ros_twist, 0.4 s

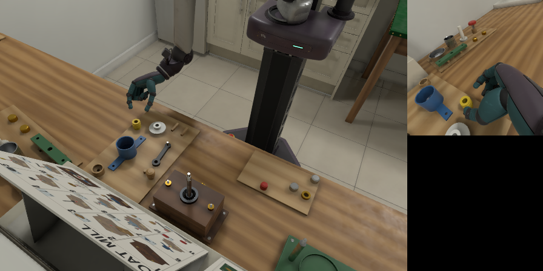R 496 -308 75, 74 27 -62, 35 -94 0, 26, tips 15 18 124, 15 75 125, 7 44 75, -10 40 67, -21 39 60. Base. Camera 1005 242 730, -58 -33 -74, -52 85 3

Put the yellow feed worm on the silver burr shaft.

twist: {linear: {x: 0.057, y: 0.015, z: -0.075}, angular: {x: 0.00, y: 0.00, z: 0.00}}
gripper: {position: 0.022}
thumb: {thumb_x: 0.000, thumb_y: 0.011, thumb_z: 0.000}
index: {index_x: 0.000, index_y: -0.013, index_z: 0.000}
middle: {middle_x: 0.000, middle_y: 0.000, middle_z: 0.000}
ring: {ring_x: 0.000, ring_y: 0.000, ring_z: 0.000}
little: {little_x: 0.000, little_y: 0.000, little_z: 0.000}
cmd_vel: {linear: {x: 0.000, y: 0.000}, angular: {z: 0.000}}
